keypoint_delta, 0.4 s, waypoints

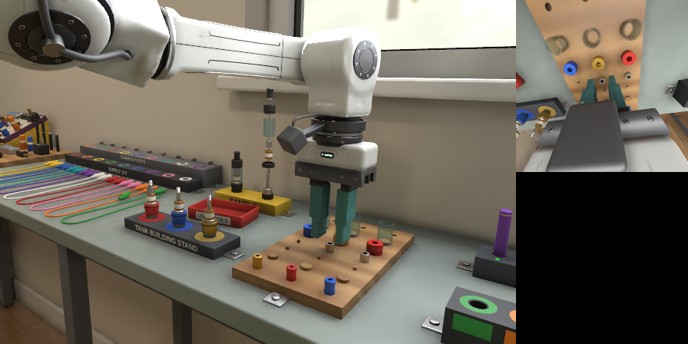R 103 200 518, -1 100 -1, 80 0 -59, 25. Base. Camera 246, 0 23 97, 100 -2 0

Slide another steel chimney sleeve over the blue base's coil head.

R500515500 B500500500
